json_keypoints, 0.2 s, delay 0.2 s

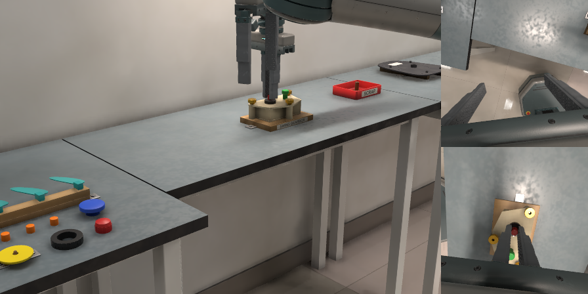R 677 -109 83, 0 0 -100, 92 -39 0, 14. L 560 259 229, 0 0 -100, 0 -100 0, 128. Camera 91 1384 491, 42 -85 -33, -90 -44 -1
{"right": {"points": [677.1, -109.0, 203.3, 661.5, -102.5, 83.2, 692.6, -115.9, 83.3]}, "left": {"points": [559.8, 258.7, 349.3, 559.6, 184.8, 229.2, 559.5, 332.8, 229.3]}}

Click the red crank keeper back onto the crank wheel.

{"right": {"points": [677.4, -108.1, 206.7, 635.9, -90.4, 86.7, 718.6, -126.3, 86.7]}, "left": {"points": [558.9, 258.9, 349.4, 558.9, 185.0, 229.4, 558.8, 333.0, 229.5]}}
